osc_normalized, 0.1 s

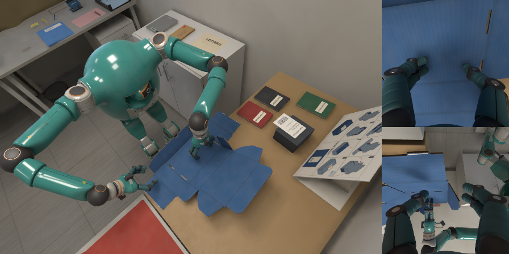R 475 -226 842, -5 71 -70, -100 -8 -1, 66, tips 0 -42 146, 12 41 146, -12 41 147. L 552 36 819, 1 -1 -100, 9 100 -1, 66, tips 0 42 145, 12 -41 146, -12 -42 146. Base. Camera 909 -209 1678, -48 28 -83, 67 73 -14

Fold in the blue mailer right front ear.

[-0.002, 0.028, 0.002, 0.000, 0.000, 0.000, -0.04, 0.000, 0.000, 0.000, 0.000, 0.000, 0.000, 0.000, 0.000, 0.000, 0.000, 0.000, 0.000, 0.000, 0.000, 0.000, -0.06, 0.000, 0.000, 0.000, 0.000, 0.000, 0.000, 0.000, 0.007, 0.001, 0.000, 0.000, 0.000]
